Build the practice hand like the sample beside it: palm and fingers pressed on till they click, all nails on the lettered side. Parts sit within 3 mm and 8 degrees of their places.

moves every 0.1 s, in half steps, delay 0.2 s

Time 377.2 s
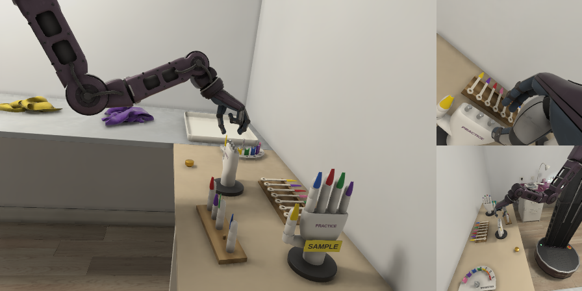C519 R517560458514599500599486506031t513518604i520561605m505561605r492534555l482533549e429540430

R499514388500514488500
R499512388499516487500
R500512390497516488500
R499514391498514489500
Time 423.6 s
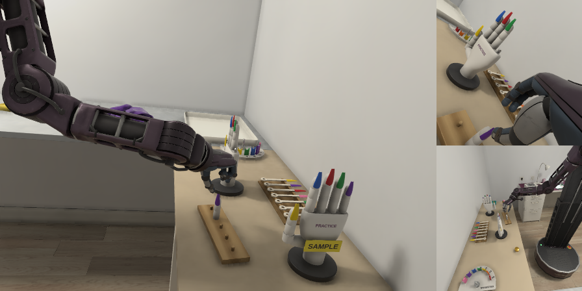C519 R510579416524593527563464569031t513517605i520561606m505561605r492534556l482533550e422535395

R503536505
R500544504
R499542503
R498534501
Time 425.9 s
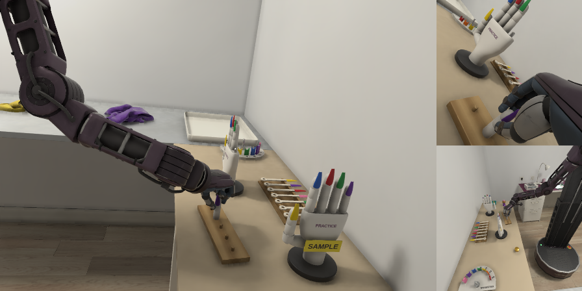C519 R511591416524593526564464568012t513526605i520549606m505551605r492534556l482533550e426536400

Rt500506498i499498499m500498499
Rt501512496i498497498m500496498r500500498l500500498
hold
Rt501509497i499496498m500495498r500500497
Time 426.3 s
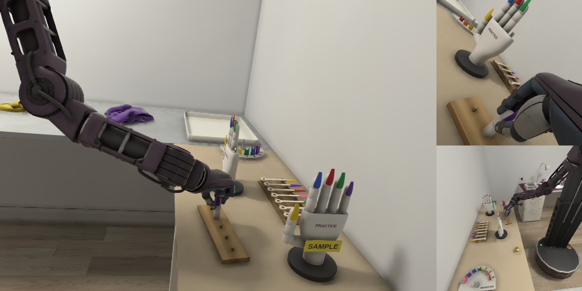C519 R511591416524593526564464568009t512527605i521546606m505550605r492534555l482533550e426536400

Rl501500498
Rr500500498
Rr500500498l501500498
hold
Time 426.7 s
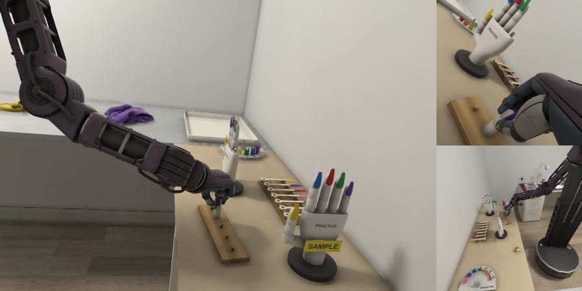C519 R511591416524593526564464568008t513528604i520546605m506550605r492534552l483533547e426536400

R498490501r500500498l500500498
R497474502
R500456507500506500500r500500498l500500498
R500442516500514500500
R503438528499524503500
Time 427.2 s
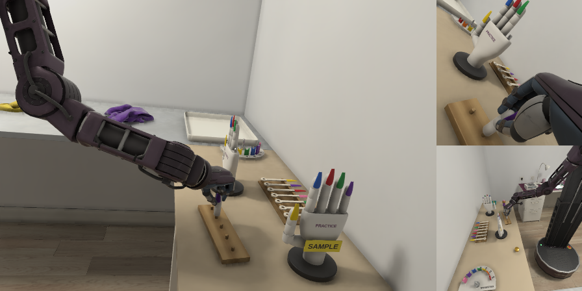C519 R511588416524594526565465568008t513528604i520546605m506550605r492534550l482533545e425536399

R507436542499532503500r500501499l500501499e471516513
R510440550501536502500e478522537
R510446555501538502500
R510452555498540501500t502510497m499494497r499501499l500501499
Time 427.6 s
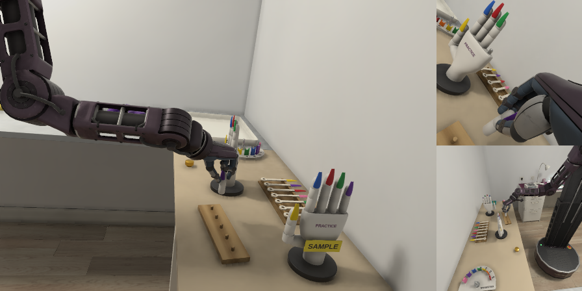C519 R512575423527594520577466555008t513528604i520546605m506550605r492534548l482534543e418538398

R510454555498540501500t502511497i499495498
R512454554499540503500
R512456554498540504500m500495498r500501499
R513458555498540504500
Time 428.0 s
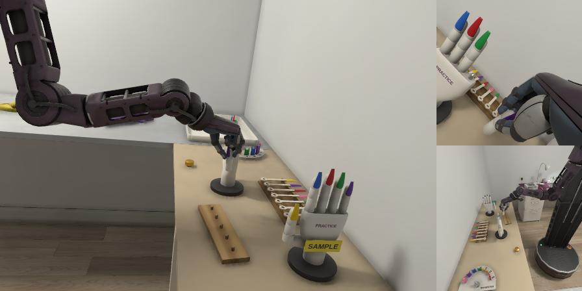C519 R515565434530595512589467531007t514528604i520546605m505549605r491535547l482535543e416543412

R512458558497540502500t500512496i498495498m500494498
R513460560498536501500
R513466555498530501500
R510484548498524501500t501513496m500493497
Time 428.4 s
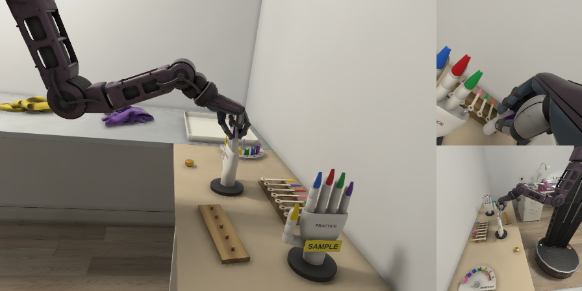C519 R518556445530595502595470504007t514529604i520546605m505549605r491536547l482535542e419544436

R506508534498516501500t500511497m500494498
R503516520498510501500t500509497i499496499m500495498
hold
hold
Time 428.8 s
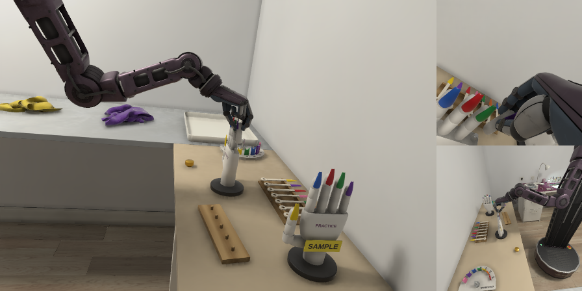C519 R521555454529596497595471490007t513529605i520546605m505549605r491536547l482535542e421539451

R497500499
R497500499
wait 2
R498500497
hold
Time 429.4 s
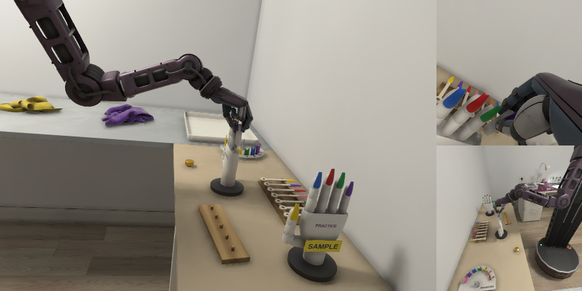C519 R521556454529596496595471489007t513528604i520546605m505549605r491536547l482535542e421539453

hold
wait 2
R498500504498498504500
R497502507496496505500
R497504507496494505500
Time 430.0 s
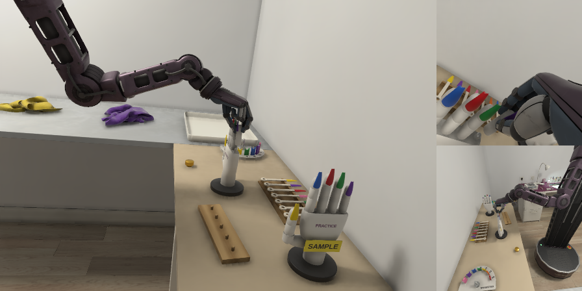C519 R521556454529596496595471489007t513528604i520546605m505549605r491536547l482535542e421539452

R498506504
R498506501t499509497
R498508501
R498510501
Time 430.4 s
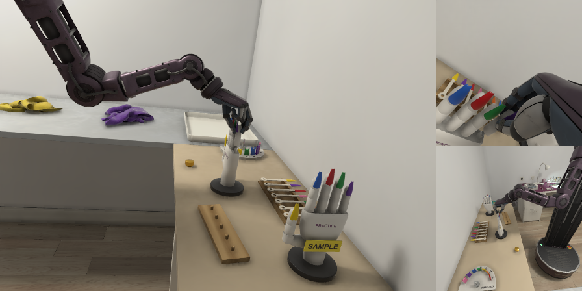C519 R521557455526596495596474492007t513528604i520546605m505549605r491536547l482535542e422539452

R498510501
R497508499
R497506499
R497506499
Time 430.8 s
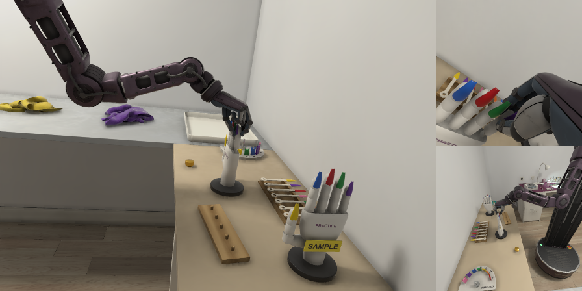C519 R521559455526596495596474492007t513528604i520546605m505549605r491536547l482535542e422539452

R498506501
R498506501
R498504501
R497502499
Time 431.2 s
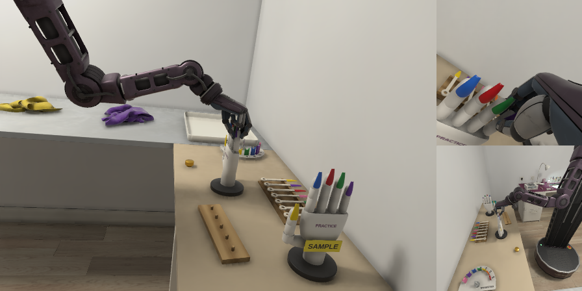C519 R521561455526596495596474492007t513528604i520546605m505549605r491536547l482535542e421539452

hold
hold
hold
R498502501
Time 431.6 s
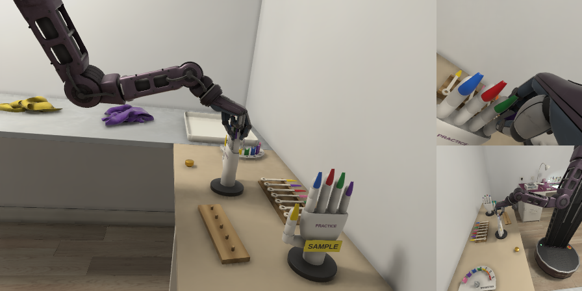C519 R520562455526596495596474492007t513528604i520545605m505549605r491536547l482535542e421539451

R498506501
R497510499
R497512499
R498516501t500511497m500494498
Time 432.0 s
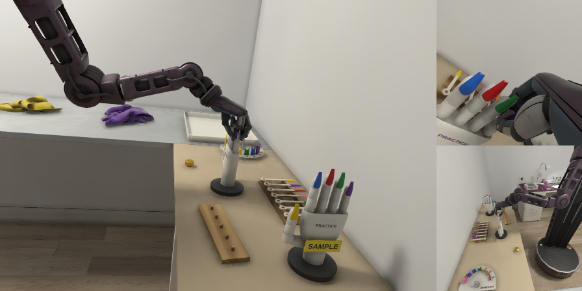C519 R521562455526596495596474492007t513528604i520546605m505550605r491536547l482535542e421539451

R500518500t500512496i499495498m500493497
R500520500m500492497
R499522498m500491496
R500520500
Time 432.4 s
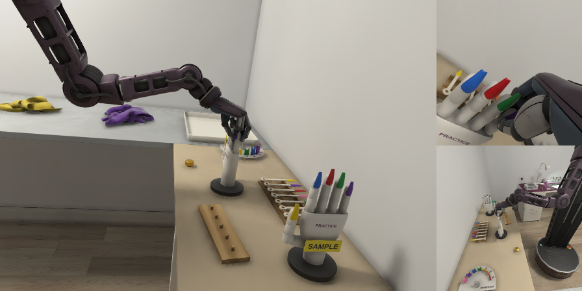C519 R520563455527596495596473492006t512530604i520546605m505551605r491536547l482535542e421539451

Rt500510497i498494498
R502512499
R502506499m500492497
R502500499
R500496500m500491496
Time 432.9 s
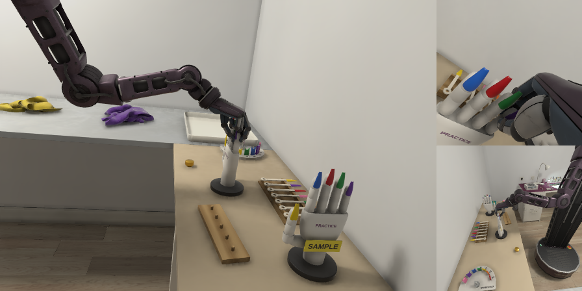C519 R520563455527596495596473492006t513530603i520546605m505551605r491536547l482535542e421540451

R500494500
R499496498
hold
hold
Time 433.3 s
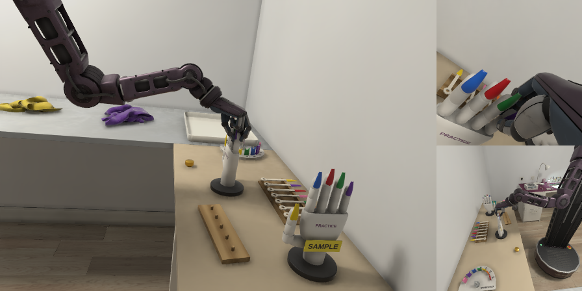C519 R520563455525597495596474492006t512529604i520545605m506550605r491536547l482535542e421540451

R499496498t500506498i499498499m499495498
R499494498t500499500i500499500m500499500
R499492498t500498500i500502500m500502500
R499488498t500496500i500504500m501504500
R497476499t500491500i501514500m500511500r500500501l500500501
R497460499t500476500i500527499m500521500r500498505l500499502
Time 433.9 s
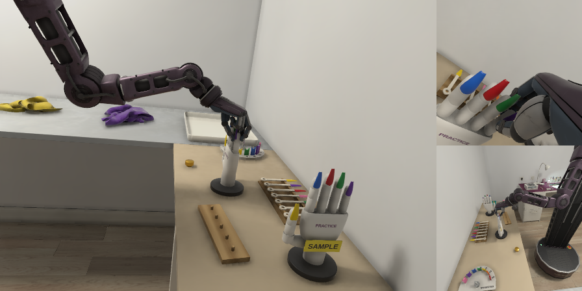C519 R521562455526597495596474492010t513527604i520546606m506551606r491536547l482535542e421539451

R497444499t500469500i499534499m500530500r500499504l501498505
R493438493t500472498i499529498m500527499r500498504l500499503
R480440475t500484498r500500504
R468450456r500500504l500500501
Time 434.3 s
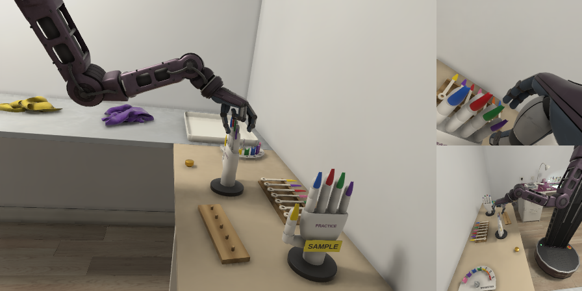C519 R520555455526596495596474492055t512505605i520573606m506573606r492534550l482534545e423538452

R463468448
R464484449l500500501
R470494459l500500501
R477498470l500500501
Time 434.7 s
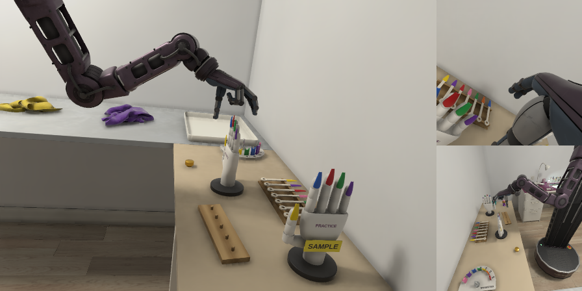C519 R515544447526596495596474492081t512489603i520589604m506589605r492534555l482533547e422540450

R488498484l500500501
R494500494l500500501
Rl501500501
hold
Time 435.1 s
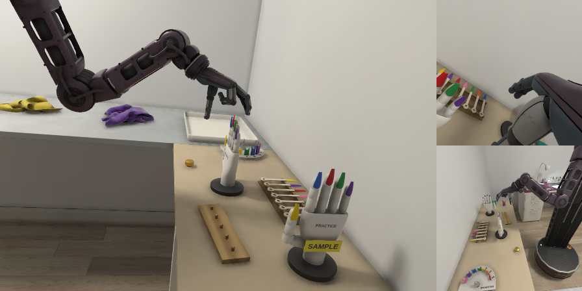C519 R511543441526596495596474492081t512489603i520589604m506589605r492534555l482533548e419542446

Rl501500501
R498498501
R499498503
hold
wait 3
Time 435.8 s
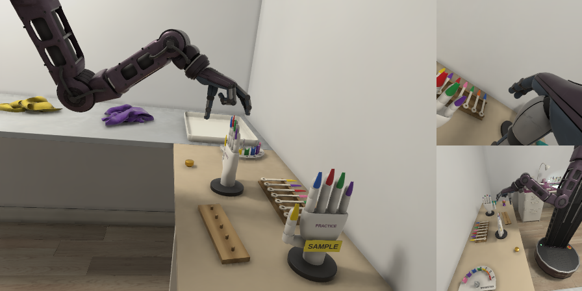C519 R511544441526596495596474492081t512489603i520589604m506589605r492534555l482533550e419541447

hold
hold
hold
hold
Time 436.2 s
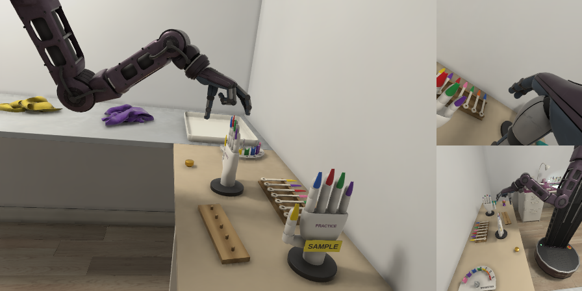C519 R511544441526596495596474492081t512489603i520589604m506589605r492534555l482533550e419541447

hold
hold
hold
hold
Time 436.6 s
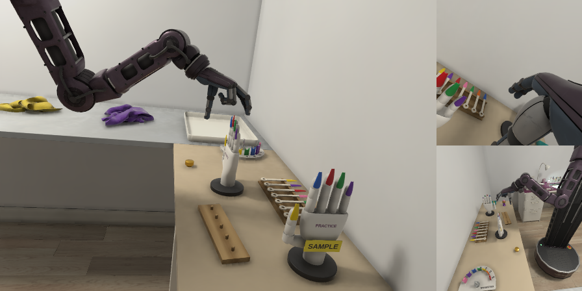C519 R511544441526596495596474492081t512489603i520589604m506589605r492534555l482533550e419541447

done
